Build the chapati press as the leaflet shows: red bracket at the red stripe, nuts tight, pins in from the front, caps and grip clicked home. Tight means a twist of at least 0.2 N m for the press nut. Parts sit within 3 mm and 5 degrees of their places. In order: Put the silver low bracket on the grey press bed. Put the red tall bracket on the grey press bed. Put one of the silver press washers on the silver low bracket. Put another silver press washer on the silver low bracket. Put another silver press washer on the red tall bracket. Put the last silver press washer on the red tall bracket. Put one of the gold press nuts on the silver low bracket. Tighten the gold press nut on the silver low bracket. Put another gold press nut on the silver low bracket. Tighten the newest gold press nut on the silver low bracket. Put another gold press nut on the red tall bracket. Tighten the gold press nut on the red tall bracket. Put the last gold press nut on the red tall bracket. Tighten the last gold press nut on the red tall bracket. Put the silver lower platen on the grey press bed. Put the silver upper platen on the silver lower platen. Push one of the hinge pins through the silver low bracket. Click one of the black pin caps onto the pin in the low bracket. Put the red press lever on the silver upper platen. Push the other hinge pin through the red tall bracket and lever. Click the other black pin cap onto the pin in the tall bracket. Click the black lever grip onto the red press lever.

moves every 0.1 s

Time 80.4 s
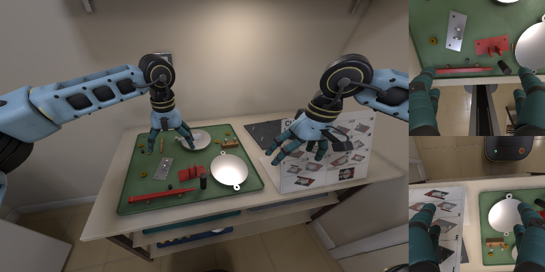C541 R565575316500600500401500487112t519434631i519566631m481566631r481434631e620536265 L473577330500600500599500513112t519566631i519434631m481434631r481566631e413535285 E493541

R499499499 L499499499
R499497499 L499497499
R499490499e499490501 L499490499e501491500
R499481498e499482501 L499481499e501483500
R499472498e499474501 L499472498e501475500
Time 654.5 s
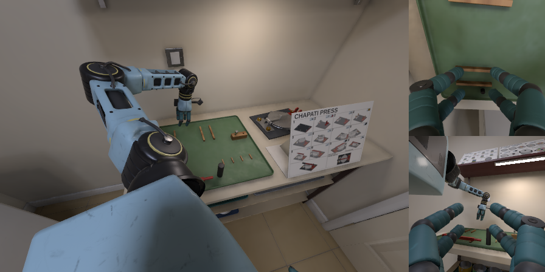C546 R548610242454450573586494550036t519474631i519526631m481526631r481473631e590583151 L471614389480598494529500404036t519526631i519474631m481474631r481526631e439540336 E563546

B429520500
B431519500
B434518500
B437518500
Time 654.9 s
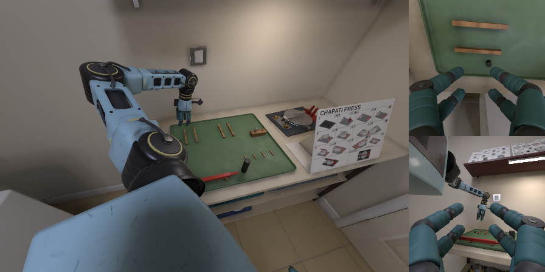C546 R548610242454450573586494550036t519474631i519526631m481526631r481473631e590583151 L471614389481598494529500404036t519526631i519474631m481474631r481526631e438540336 E563546

B440517500
B443516500
B448514500
B452513499
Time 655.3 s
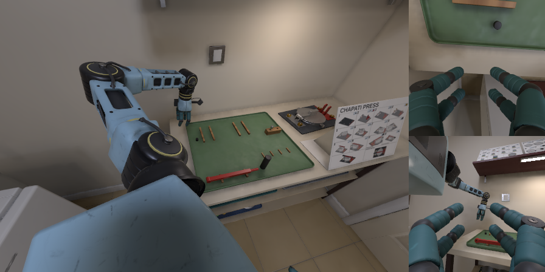C546 R548609242454450573586494550036t519474631i519526631m481526631r481473631e590583150 L471614389481598494529500404036t519526631i519474631m481474631r481526631e438540336 E563546

B457512500
B462511500
B467509500
B472508500
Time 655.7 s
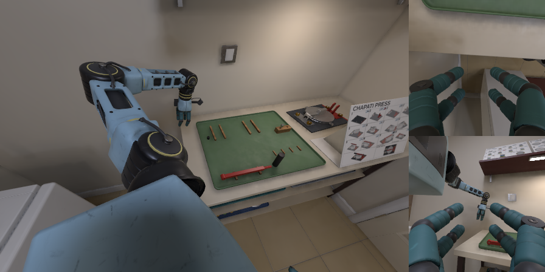C546 R548609242454450573586494550036t519474631i519526631m481526631r481473631e588583150 L471614389481598494529500404036t519526631i519474631m481474631r481526631e437540336 E563546

B478506500
B484505500
B490503500
hold
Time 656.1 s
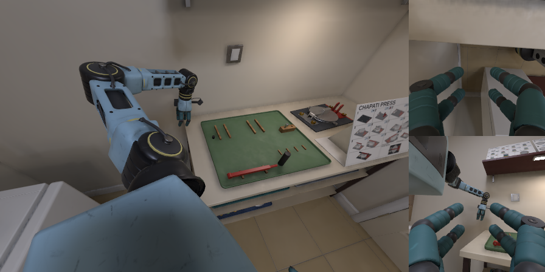C546 R548609242454450573586494550036t519474631i519526631m481526631r481473631e587583150 L471614389481598494529500404036t519526631i519474631m481474631r481526631e436540336 E563546

hold
hold
L514500485501486499500
L526502471501471498500
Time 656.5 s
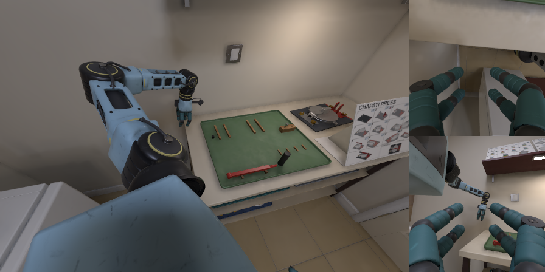C546 R548610242454450573586495550036t519474631i519526631m481526631r481473631e586583150 L473614387481598493536500407036t519526631i519474631m481474631r481526631e434540335 E563546

L537503460502460498500
L541503458502456498500
L543503460502456498500
L543503462502455497500
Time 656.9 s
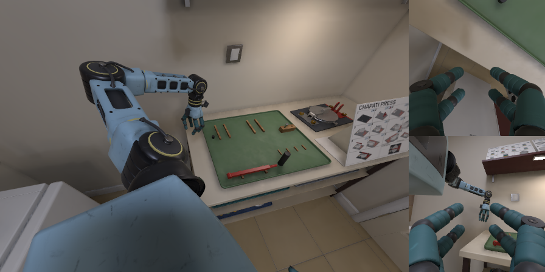C546 R548610242454449573586494550036t519474631i519526631m481526631r481473631e586583150 L487616374488599488576501435036t519526631i519474631m481474631r481526631e435540336 E563546

L542503464502455497500
L542503465502455497500
L542503467502455498500e505508506
L541503469502455499500
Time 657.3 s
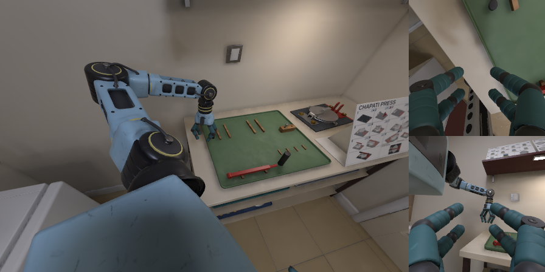C546 R548610242454449573586494550036t519474631i519526631m481526631r481473631e586583150 L501617363497599487598501481036t519526631i519474631m481474631r481526631e436541337 E563546

L540503470503456499500
L538503472503456500500
L536503473503456500500
L535502474502455500500
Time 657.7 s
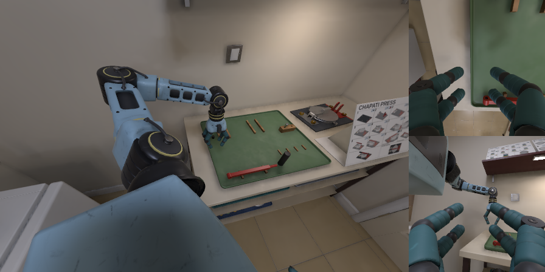C546 R548610242454449573586494550036t519474631i519526631m481526631r481473631e586583150 L514618354502600491595501531036t519526631i519474631m481474631r481526631e440544341 E563546

L533502474502455500500
L532502474502455501500
L530503474502455502500
L530503474502455502500
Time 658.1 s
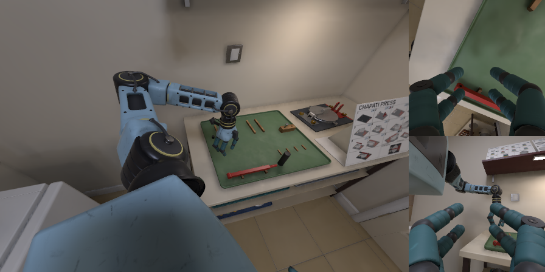C546 R548610242454449573586494550036t519474631i519526631m481526631r481473631e586583150 L525619346504600495567501574036t519526631i519474631m481474631r481526631e447549345 E563546

L529503473502456502500
L528503473502456502500
L526503472501455502500
L525503470500455502500
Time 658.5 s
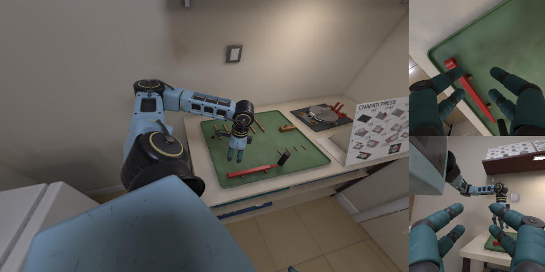C546 R548610242454449573586494550036t519474631i519526631m481526631r481473631e586583150 L534621337503600499522500598036t519526631i519474631m481474631r481526631e456556349 E563546

L524502468500455502500
L522502469500458502500e535519505
L515501477500470502500
hold
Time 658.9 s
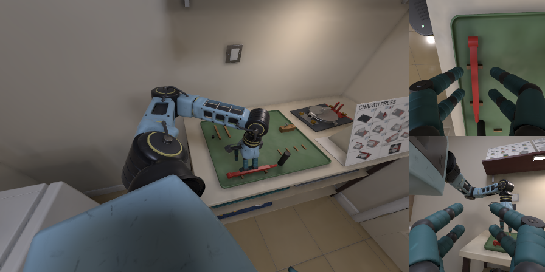C546 R548610242455449573586495550036t519474631i519526631m481526631r481473631e586583150 L541621329500600500478500598036t519526631i519474631m481474631r481526631e467563351 E563546

L501500495
hold
hold
hold
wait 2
